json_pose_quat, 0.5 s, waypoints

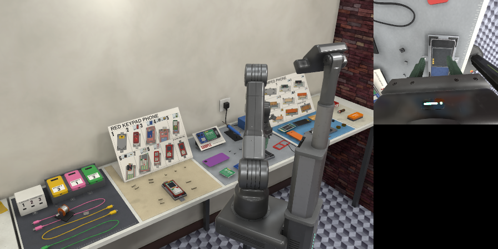R 210 -524 896, 0 0 -100, -95 33 0, 56. Base. Camera -327 1117 1931, 47 -75 -47, -86 -51 -3
{"arm": {"position": [0.210, -0.524, 0.896], "rotation": [0.002, -0.580, 0.815, 0.000], "gripper": 0.056}, "base": [0.000, 0.000, 0.000]}

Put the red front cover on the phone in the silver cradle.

{"arm": {"position": [0.136, -0.692, 0.871], "rotation": [0.000, -0.597, 0.802, -0.001], "gripper": 0.061}}
